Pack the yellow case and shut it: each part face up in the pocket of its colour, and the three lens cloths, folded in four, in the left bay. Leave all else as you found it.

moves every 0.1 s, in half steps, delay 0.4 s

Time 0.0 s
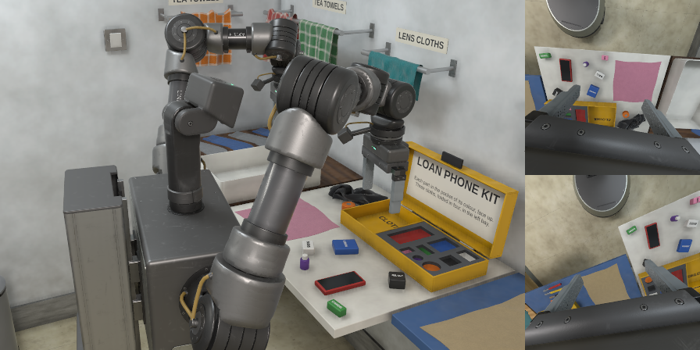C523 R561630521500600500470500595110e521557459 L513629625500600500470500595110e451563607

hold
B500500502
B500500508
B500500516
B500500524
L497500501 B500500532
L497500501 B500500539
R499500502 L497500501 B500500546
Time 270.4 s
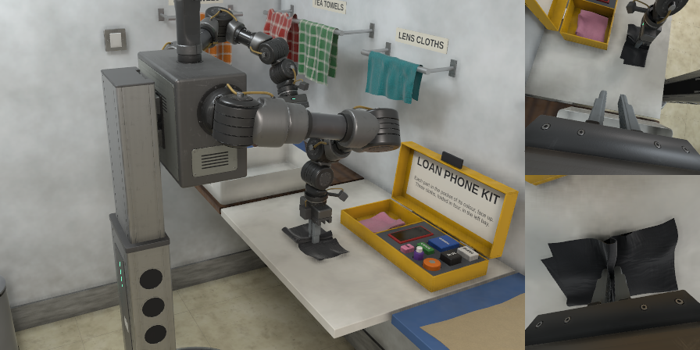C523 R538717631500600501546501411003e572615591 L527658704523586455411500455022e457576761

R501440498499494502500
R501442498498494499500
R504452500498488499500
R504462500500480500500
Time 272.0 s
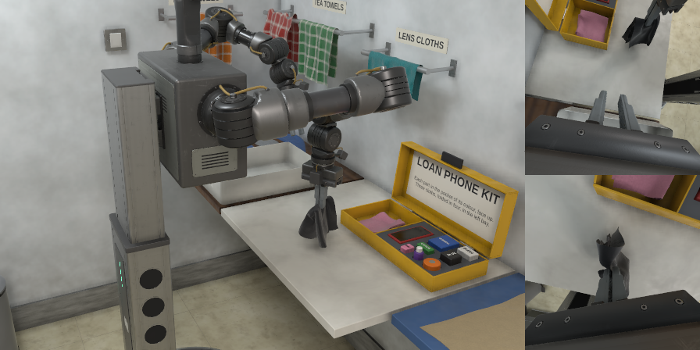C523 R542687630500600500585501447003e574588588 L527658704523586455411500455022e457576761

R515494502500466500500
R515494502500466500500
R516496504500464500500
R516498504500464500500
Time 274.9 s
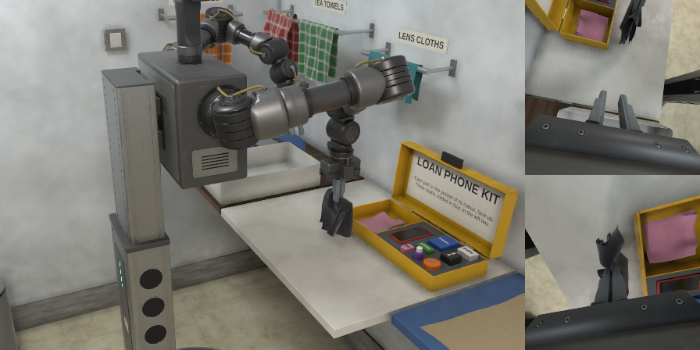C523 R555684633499600499589501545003e574582585 L527658704523586455411500455022e457577761

R541514521497500505500
R541516521497500505500
R543516522497500505500
R545516523498500503500
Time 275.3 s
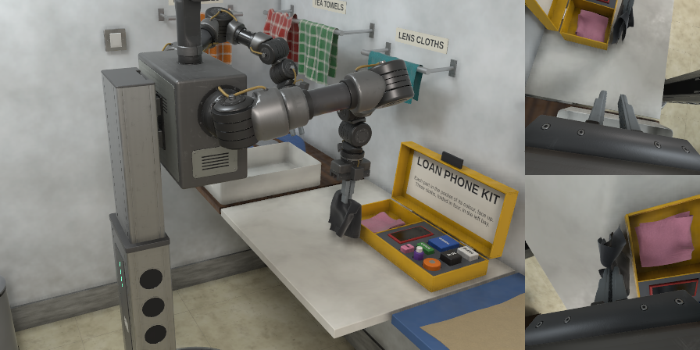C523 R562687637494600497589506545003e574585587 L527658704523586455411500455022e457577761

R543518522499500502500
R543518522499500502500
R544518520499500502500
R543520522
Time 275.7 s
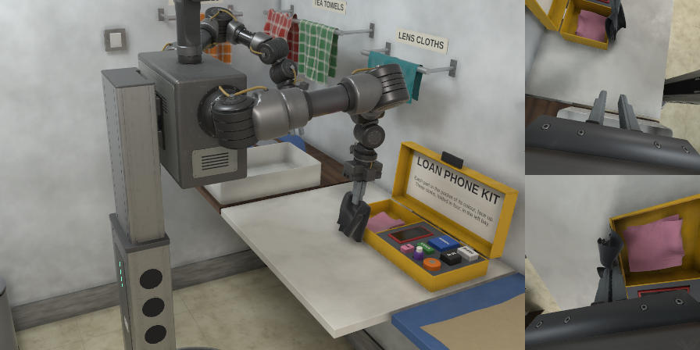C523 R571690641490599495589511545003e573588592 L527658704523586455411500455022e457577761

R545522523501500498500
R545522523503500495500e486538529
R543524522504500493500
R543526522504500493500
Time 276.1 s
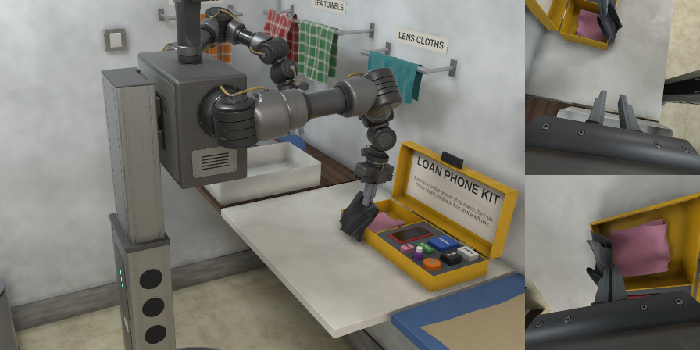C523 R580694646488599494588514545003e570593599 L527658704523586455411500455022e457577761

R541526521504500493500e476546530
R539528520505500491500
R531524515502500492500
R524518511501500494500
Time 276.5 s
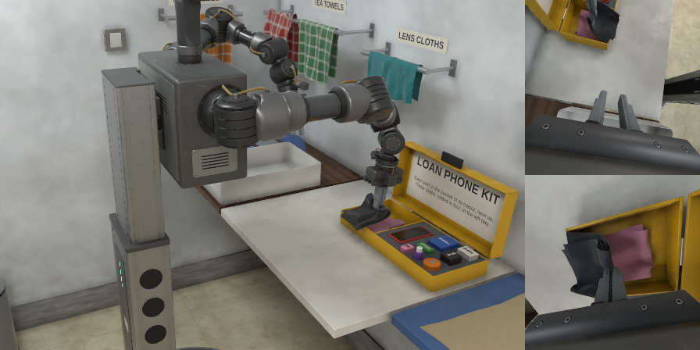C523 R589698650490599495589511545003e567600606 L527658704523586455411500455022e457576761

R512508507502500497500
hold
hold
hold
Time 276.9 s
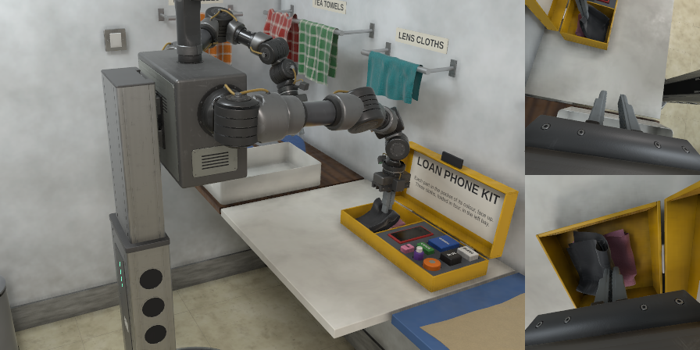C523 R597704654494600497589506545003e562609612 L527658704523586455411500455022e457576761

R505504503502500497500
R510510506503500495500
R517518507503500495500
R518522508502500492500
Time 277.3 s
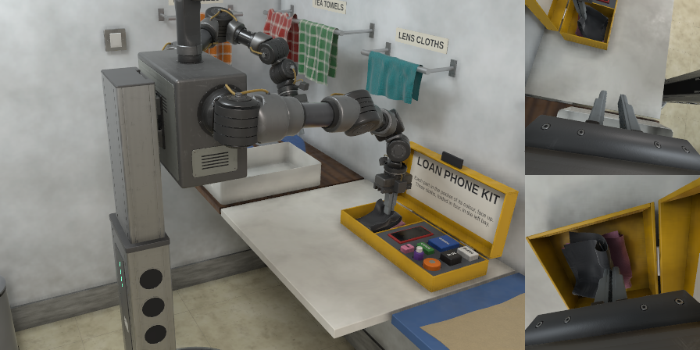C523 R598705655496600498589504545003e561610613 L527658704523586455411500455022e457576761

R516522509504500493500
R510516506503500495500
R505508503502500497500
hold
